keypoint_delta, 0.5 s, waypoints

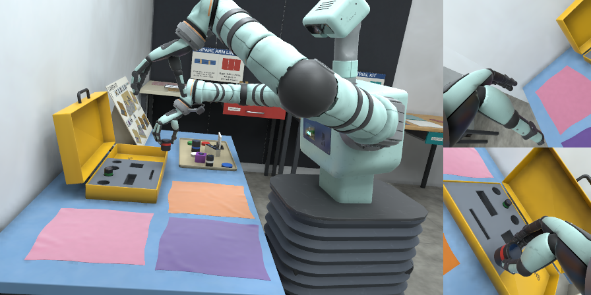R -157 353 1240, 1 100 0, -93 1 -36, 26, tips 13 18 104, 18 57 105, 4 57 106. L -119 117 792, 0 100 0, 99 0 17, 81, tips 13 10 103, 18 -89 104, 3 -90 105. Base. Camera 488, 3 28 96, 99 -11 0

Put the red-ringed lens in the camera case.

R378500337485499494512499509t502520494i499487496m500493498 L501500500499500500499500500 B500500500
